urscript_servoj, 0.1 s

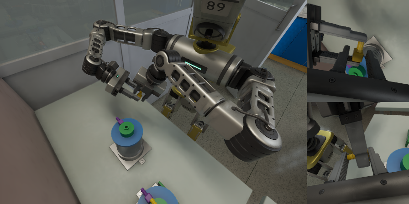R joints 97 65 -97 114 -27 68 101, 318 -112 265, -38 80 -47, 91 42 0, 41. L joints 99 12 -79 116 -94 77 -48, 324 -104 265, 19 -42 -88, -38 80 -47, 34. Torso joints 382. Base. Camera 599 188 684, -52 -41 -75, -65 76 4
servoj([1.6983, 1.1334, -1.6957, 1.9968, -0.4731, 1.1875, 1.7544]) # right
rq_move(160) # right
servoj([1.7241, 0.2068, -1.3721, 2.0183, -1.6485, 1.3378, -0.8419]) # left
rq_move(175) # left
set_torso([0.382])
set_base([0.000, 0.000, 0.0000])

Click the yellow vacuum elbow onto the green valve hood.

rq_move(252) # right
rq_move(254) # left
set_base([0.000, 0.000, 0.0001])
